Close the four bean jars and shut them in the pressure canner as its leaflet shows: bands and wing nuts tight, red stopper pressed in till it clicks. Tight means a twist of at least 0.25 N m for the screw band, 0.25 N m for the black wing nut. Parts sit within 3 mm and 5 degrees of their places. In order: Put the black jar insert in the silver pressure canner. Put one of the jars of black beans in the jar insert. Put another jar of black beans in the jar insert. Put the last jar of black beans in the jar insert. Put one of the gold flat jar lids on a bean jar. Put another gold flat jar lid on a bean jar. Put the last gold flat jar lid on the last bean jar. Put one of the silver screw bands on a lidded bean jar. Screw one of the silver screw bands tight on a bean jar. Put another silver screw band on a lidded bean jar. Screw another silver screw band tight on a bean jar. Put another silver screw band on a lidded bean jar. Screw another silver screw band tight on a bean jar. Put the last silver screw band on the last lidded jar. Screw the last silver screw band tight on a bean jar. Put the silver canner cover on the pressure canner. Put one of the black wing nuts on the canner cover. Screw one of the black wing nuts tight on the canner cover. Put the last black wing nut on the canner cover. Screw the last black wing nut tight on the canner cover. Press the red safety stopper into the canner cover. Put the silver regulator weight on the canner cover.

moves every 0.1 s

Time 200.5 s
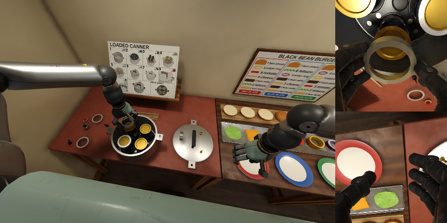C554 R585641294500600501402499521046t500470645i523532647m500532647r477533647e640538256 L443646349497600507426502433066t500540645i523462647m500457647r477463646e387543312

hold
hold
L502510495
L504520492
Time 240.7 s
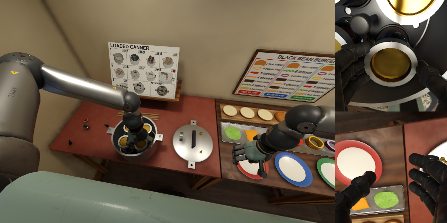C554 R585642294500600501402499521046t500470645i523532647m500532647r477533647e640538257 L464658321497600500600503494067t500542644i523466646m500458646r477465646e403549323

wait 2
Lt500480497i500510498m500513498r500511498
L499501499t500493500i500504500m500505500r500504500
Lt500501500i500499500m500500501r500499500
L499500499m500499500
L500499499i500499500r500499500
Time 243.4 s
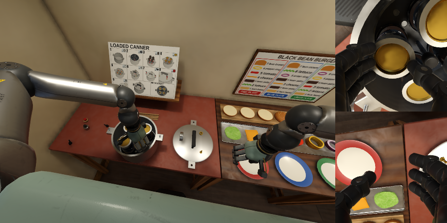C554 R585642294500600501402499521046t500470645i523532647m500532647r477533647e640538257 L464653320501600498430502572043t500531645i523472647m500471647r477472647e396553319

L499500498500451500500t500497500i500501500m500502500r500502500e498503498
L499500498500451500500t500495499i500503499m500504499r500503499
L500500498500450500500t500503501i500499500m500500501r500499500
L500500498500451500500
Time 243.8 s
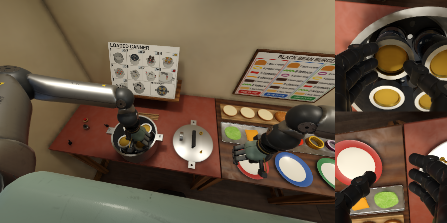C554 R585642294500600501402499521046t500470645i523532647m500532647r477533647e640538257 L464653320502600499401502514035t500526644i523474646m500474646r477474646e395555318

L499499499500451500500e502496501
L499499498500451500500e505491503
L499500498500453501500
L499500498500458500500m500500499
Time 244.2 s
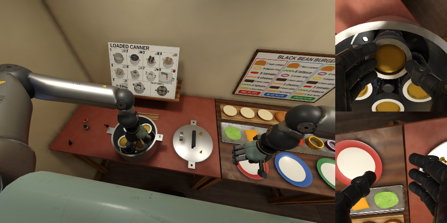C554 R585642294500600501402499521046t500470645i523532647m500532647r477533647e640538257 L464654320501600501422501437038t500528645i523473646m500473647r477473646e395554318

L499500499501474500500
hold
L500499499500499500500
hold
L500500499
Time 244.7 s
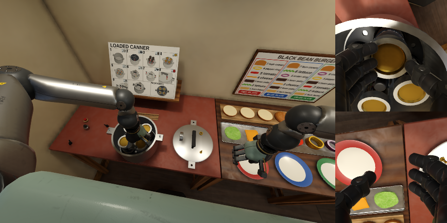C554 R585642294500600501402499521046t500470645i523532647m500532647r477533647e640538257 L464654320501600501432502426038t500528645i523473646m500473646r477473646e395555318

L499504499
L498508499500504500500
L498507499500523500500
L497508499500543500500i500499501r500499501e500497501
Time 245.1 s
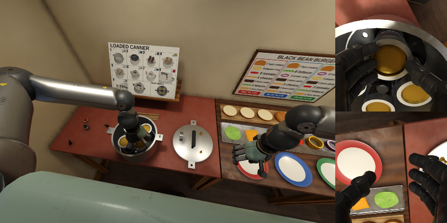C554 R585642294500600501402499521046t500470645i523532647m500532647r477533647e640538257 L464655320501600502427502431038t500529645i523474646m500473646r477474646e395556318

L497508500499552500500
L498508500499554500500
L498508500499554500500t500500501i500498502r500498502
L498508500499555500500t500498500i500499501r500499501e506496504
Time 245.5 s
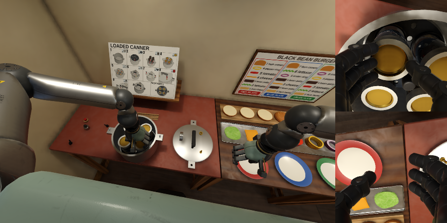C553 R585643294500600501402499521046t500470645i523532647m500532647r477533647e640538258 L463655321502600500401502511039t500529644i523475646m500473646r477475646e395553319

L499508500500555500500t500494500i500500501m500502500r500500501
L500508500500555500500t500494499i500501500r500501500
L500508500499554501500t500495499
L501508499499555500500e510497506
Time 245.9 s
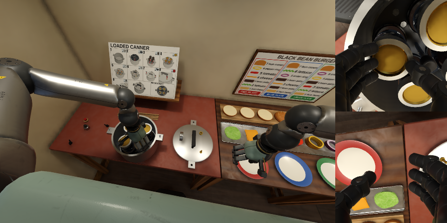C553 R585642294500600501402499521046t500470645i523532647m500532647r477533647e640538258 L464655322501600499441502581037t500529645i523475646m500475646r477475645e398550321

L501508499500555500500t500496500i500500501r500500501e510495506
L502508498500555500500
L502508498499554500500t500496500
L501508497499555500500
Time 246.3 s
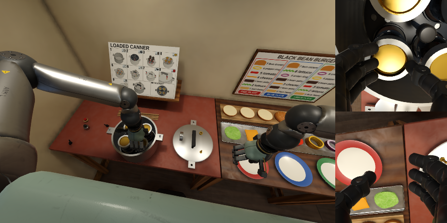C553 R585642294500600501402499521046t500470645i523532647m500532647r477533647e640538258 L464655322499600499519501598036t500529645i523474646m500475646r477474646e401547322

L501508496499555500500e510497506
L500508495499554500500t500497499m500499500e510496506
L500508495499555500500t500498500i500500501r500500501e510496505
L500508494500555500500e508498504
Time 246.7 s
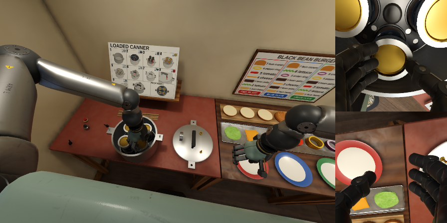C554 R585642294500600501402499521046t500470645i523532647m500532647r477533647e640538257 L465656322498600499585502553037t500529644i523474646m500474646r477474646e405544324

L499508494499554500500e504502502
L498508494499555500500e499509500
L497508495499555500500e499508500
L496508495499555500500e502502501
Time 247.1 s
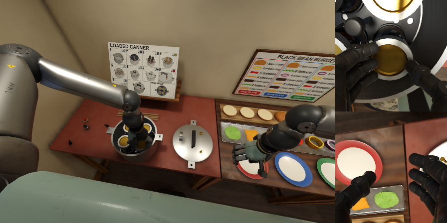C554 R585642294499600501402499521046t500470645i523532647m500532647r477533647e640538258 L466656321498600501597502474037t500529645i523474646m500474646r477474646e405544324

L496508495499555500500e497507499
L495508495499555500500e494510498
L494508496499554500500e497503499
L494507496499551500500
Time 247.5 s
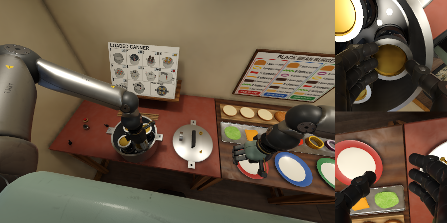C554 R585642294499600501402499521046t500470645i523532647m500532647r477533647e639537258 L465656320499600502555503417037t500529645i523474646m500474646r477474646e404544324

L496502497499532500500i500499500
L498497499499508500500r500499500
L499496500499484500500t500499500r500499500
L500497500500466500500t500501500i500499500m500499500r500499500
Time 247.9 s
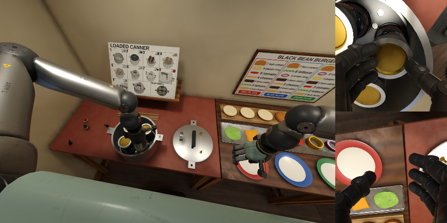C554 R585642294500600500402499521046t500470645i523532647m500532647r477533647e640538257 L465655320500600502531502405036t500528645i523474646m500474646r477474646e404543323

L501499499500459500500t500501500
L501499499500458500500e503504502
L501499500500457500500
L501500501500460500500
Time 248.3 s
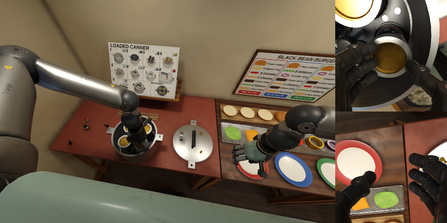C554 R585642294500600501402499521046t500470645i523532647m500532647r477533647e640538257 L465655320499600501577502436038t500528645i523473646m500473646r477473646e404545323

L499505500500475500500
L498509498
L498511497
L497514496i500499501
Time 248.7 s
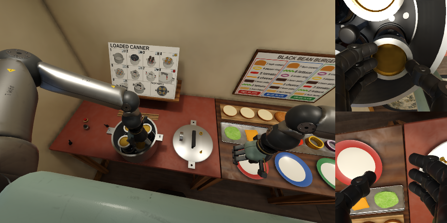C554 R585642294500600501402499521046t500470645i523532647m500532647r477533647e640538258 L465656321499600501592502462038t500529645i523473645m500473646r477473645e403547324

L497514497
L496514497499500500500i500500502r500500502
Lt500500501
hold
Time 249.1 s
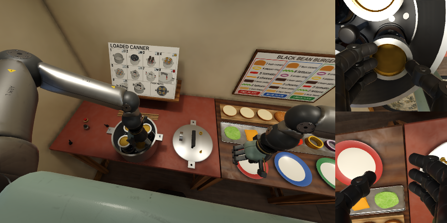C553 R585643294499600501402499521046t500470645i523532647m500532647r477533647e639538258 L465656321498600502592502462038t500529644i523473645m500473646r477473645e403547324

L497515497499503500500r500500503
L496517496499514500500i500499503r500499503
L496519495499526500500t500499502
L496519495498532499500e501505501
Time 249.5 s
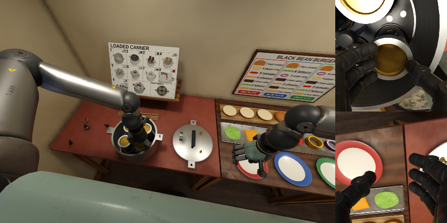C553 R585643295499600501402499521046t500470645i523532647m500532647r477533647e639538259 L465656321498600503586503450038t500529644i523473646m500473646r477474645e404546325

L495519495498533499500
L495519496498533500500r500499503
L494519496498533500500
L494519497498533499500r500499503
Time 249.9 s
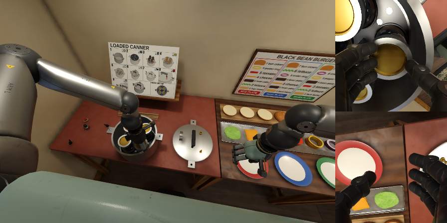C553 R585642295499600501402499521046t500470645i523532647m500532647r477533647e639538259 L465656321499600504548504412038t500528645i523473646m500473646r477473646e404544325

L494519496497531500500t500500501
L495519496497520500500
hold
Lr500498503
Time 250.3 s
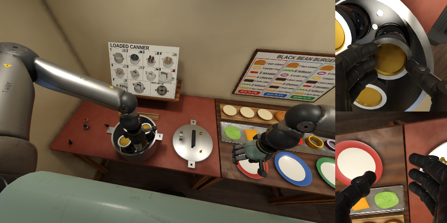C553 R585642295499600501402499521046t500470645i523532647m500532647r477533647e639538259 L464656321500600504521504402038t500529645i523473647m500473646r477474646e403543325

hold
L496518497
L497508498
L499498499498499500500r500497502e502497501
L500497500498483499500e503497501
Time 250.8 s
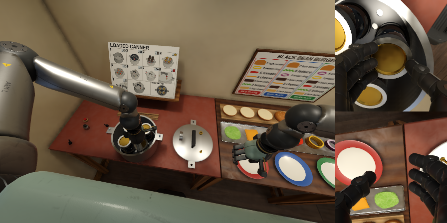C554 R585642294500600500402499521046t500470645i523532647m500532647r477533647e640538258 L464655320499600503522503403038t500529646i523473648m500473646r477473648e404542324

L501498499499467499500i500499500r500498500
L501498498500460500500t500500499i500500498r500501498
L501499498500458500500i500501498
L501500500500457500500
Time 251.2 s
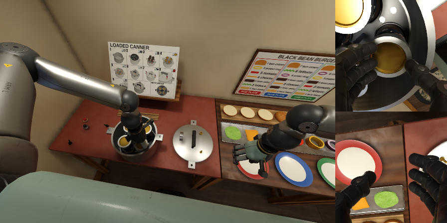C554 R585642294500600501402499521046t500470645i523532647m500532647r477533647e640537257 L465654320499600502565502424038t500528646i523473647m500473646r477472648e404543323

L500501501500460500500
L499504501500476500500
L498509498500492500500
L498511497
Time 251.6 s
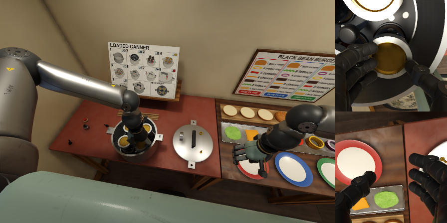C554 R585642294500600501402499521046t500470645i523532647m500532647r477533647e640537257 L465656320499600500592501462037t500528644i523473646m500473646r477473647e403546323

L497515497
L496515497t500502501
hold
Lt500503502i500501501r500502501
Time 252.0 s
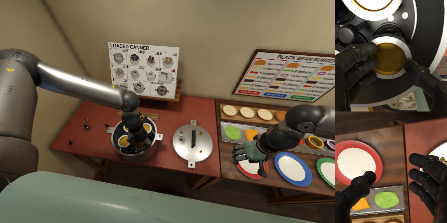C553 R585642294499600501402499521046t500470645i523532647m500532647r477533647e639538258 L465656321499600501592501462036t500527643i523472646m500473646r477472646e403546324

hold
L496515497500502501500t500503503
L495517497500514501500e505505503
L495519496499526501500t500504503
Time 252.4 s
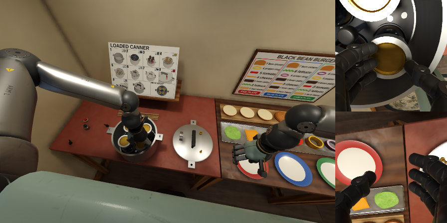C553 R585642295499600501402499521046t500470645i523532647m500532647r477533647e640538258 L465656321500600502589501455037t500528644i523473646m500473646r477472646e403546324

L494519495499532501500r500502502
L493519495500532501500t500504503
L493519496500525502500i500500502
L494519497500517502500t500504503
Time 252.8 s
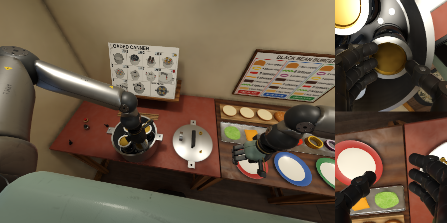C553 R585643295499600501402499521046t500470645i523532647m500532647r477533647e639538259 L465656321500600502563501423038t500528644i523474646m500473646r477474646e403545324

L494520497500513502500r500501502
L494520496500512501500t500503503r500500502
L498500501500500500500i500498501
Lt500503503
